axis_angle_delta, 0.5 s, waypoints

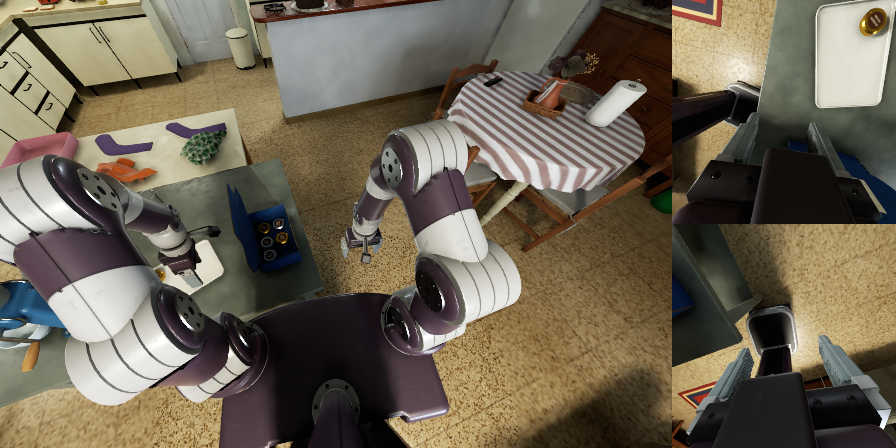R 317 -147 169, 0 0 -100, 0 -100 0, 94. L 304 350 233, -15 13 -98, 97 23 -11, 69. Base. Camera 9 -11 856, 52 -9 -85, -17 -99 0

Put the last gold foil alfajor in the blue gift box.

right position: 0.0 0.0 0.0
left position: 6.6 16.5 -9.3; rotation: 0.32 -0.68 0.66 5.9
base: 0.0 0.0 0.0
